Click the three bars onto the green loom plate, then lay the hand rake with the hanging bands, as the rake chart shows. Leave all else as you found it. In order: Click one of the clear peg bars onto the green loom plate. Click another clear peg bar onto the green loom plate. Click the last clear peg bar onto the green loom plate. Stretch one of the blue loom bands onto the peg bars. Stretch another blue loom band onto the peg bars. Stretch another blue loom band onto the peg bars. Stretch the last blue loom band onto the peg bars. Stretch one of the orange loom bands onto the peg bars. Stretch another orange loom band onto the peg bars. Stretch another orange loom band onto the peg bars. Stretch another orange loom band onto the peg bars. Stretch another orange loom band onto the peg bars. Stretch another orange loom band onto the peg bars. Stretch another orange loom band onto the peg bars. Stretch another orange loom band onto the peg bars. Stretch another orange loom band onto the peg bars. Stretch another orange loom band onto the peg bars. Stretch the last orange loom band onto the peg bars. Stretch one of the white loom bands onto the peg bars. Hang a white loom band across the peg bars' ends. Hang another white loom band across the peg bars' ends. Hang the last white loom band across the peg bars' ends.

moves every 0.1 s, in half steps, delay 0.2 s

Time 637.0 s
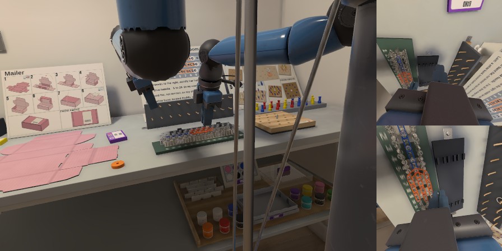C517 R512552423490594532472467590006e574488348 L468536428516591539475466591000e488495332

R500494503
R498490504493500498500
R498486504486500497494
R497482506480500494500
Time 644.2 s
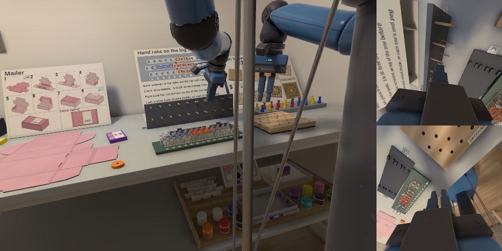C517 R555534409488599500590511459012e593494337 L520540468483591539522542412000e505483370

L501496480504478483500
L498498486504474480500
L493496487504474480500
L493496490504476480500
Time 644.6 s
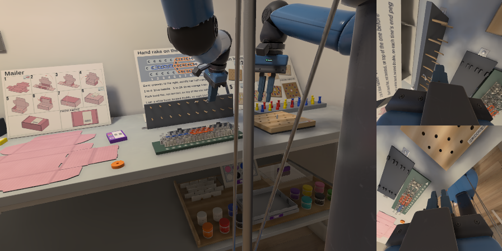C517 R556534409488599500590511459012e593494337 L521540463488591539536541416000e504486364

L496496493504476480500
L495498491501476480500
L493498490501476480500
L493498490501476480500
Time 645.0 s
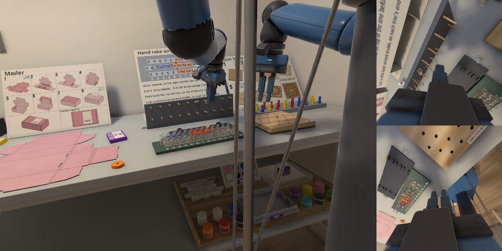C517 R556534409488599500590511459012e593494337 L520539461494592539557536426000e501488361

L495498491501474480500
L496498493501474480500
L496498493499476482500
L495498491499476482500
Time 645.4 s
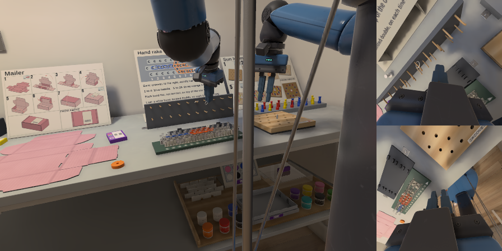C517 R555534409488599500590511459012e593494337 L518539459500592539575526439000e499489359

L493498490499476482500
L493500490498476480500
L496500490498476480500
L495498491498476480500
